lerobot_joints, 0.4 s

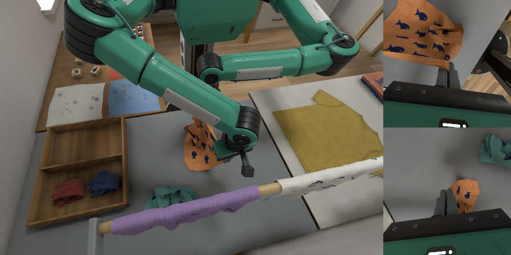R joints 104 21 -121 87 -75 66 -127, 640 -101 159, 0 -1 -100, 9 -100 1, 2. L joints 84 2 -94 101 -96 89 -163, 434 -118 160, -1 3 -100, -99 -15 1, 2. Torso joints 652. Base. Camera 826 -283 719, -50 15 -85, 24 97 3
{"right_j1.pos": 104.1, "right_j2.pos": 21.3, "right_j3.pos": -120.5, "right_j4.pos": 86.7, "right_j5.pos": -74.5, "right_j6.pos": 66.4, "right_j7.pos": -126.6, "right_grip.pos": 2, "left_j1.pos": 84.3, "left_j2.pos": 2.2, "left_j3.pos": -93.8, "left_j4.pos": 100.7, "left_j5.pos": -95.8, "left_j6.pos": 88.5, "left_j7.pos": -162.6, "left_grip.pos": 2, "t1.pos": 651.9, "forward.pos": 0.0, "left.pos": 0.0, "turn_left.pos": 0.0}

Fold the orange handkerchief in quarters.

{"right_j1.pos": 101.2, "right_j2.pos": 16.8, "right_j3.pos": -120.5, "right_j4.pos": 83.1, "right_j5.pos": -75.8, "right_j6.pos": 65.1, "right_j7.pos": -123.9, "right_grip.pos": 0, "left_j1.pos": 82.5, "left_j2.pos": 7.9, "left_j3.pos": -95.7, "left_j4.pos": 105.0, "left_j5.pos": -98.9, "left_j6.pos": 85.7, "left_j7.pos": -163.1, "left_grip.pos": 0, "t1.pos": 652.0, "forward.pos": 0.0, "left.pos": 0.0, "turn_left.pos": 0.0}
